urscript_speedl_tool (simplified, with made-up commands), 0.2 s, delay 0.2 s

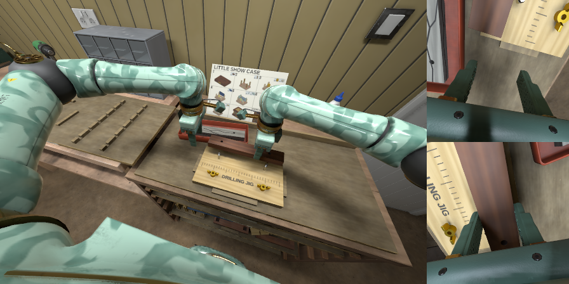R 162 417 308, 0 100 0, 31 0 95, 43. L -62 389 352, 1 100 1, -25 1 -97, 56. Base. Head 17 50. Camera 523, 0 77 64, 100 0 0

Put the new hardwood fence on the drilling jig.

right: speedl(in_tool([0.001, -0.003, 0.001, 0.00, 0.00, 0.00]), a=5)
right: rq_move(179)
left: speedl(in_tool([-0.003, 0.123, -0.001, -0.01, -0.02, 0.10]), a=5)
left: rq_move(126)
set_base([0.000, 0.000, 0.00])
set_head([0.00, 0.00])
